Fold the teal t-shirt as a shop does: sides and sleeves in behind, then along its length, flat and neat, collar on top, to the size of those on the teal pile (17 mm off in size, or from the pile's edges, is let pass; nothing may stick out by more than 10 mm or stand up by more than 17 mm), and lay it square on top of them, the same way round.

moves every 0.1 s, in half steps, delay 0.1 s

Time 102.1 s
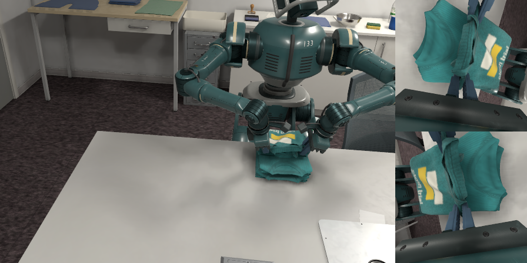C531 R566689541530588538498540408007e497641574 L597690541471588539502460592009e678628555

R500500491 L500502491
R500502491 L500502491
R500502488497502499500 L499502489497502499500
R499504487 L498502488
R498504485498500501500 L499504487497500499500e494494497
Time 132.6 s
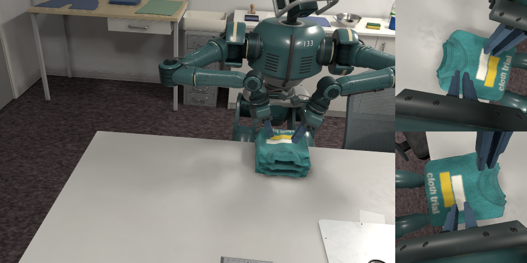C531 R574684558538592492494494400014e482638585 L588680540462593502506500600008e680619557

R525496500495500496500 L477512458500500504503
R525498500497500495500 L479516466498500505489e479510491
R526502501497500495500 L484520475498500505500
R526504501497498495500 L488522484500500504500
R522504499 L494524490500500504500
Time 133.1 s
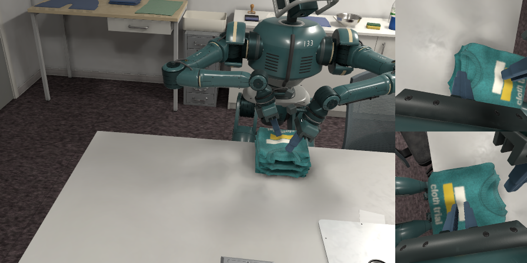C531 R580683558541590489494491401014e486640582 L582684531458591503506500600000e675623554

R518504499498500497500 L497520495
R512506500 L499518498
R503510501 L498516501
R499516498503500501500 L500516500
R499518498504500500500 L500518500
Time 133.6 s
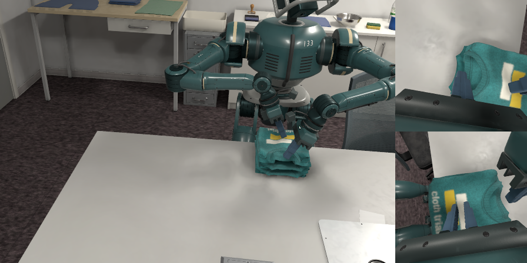C531 R584685558543589489494490401014e487642581 L581689530457590503506500600000e674626554

R499520498 L500522500
R499520498503500501500 L500522500
R500518500504500500500 L500520500
R500518500 L500520500
R499516498502500499500 L500518500
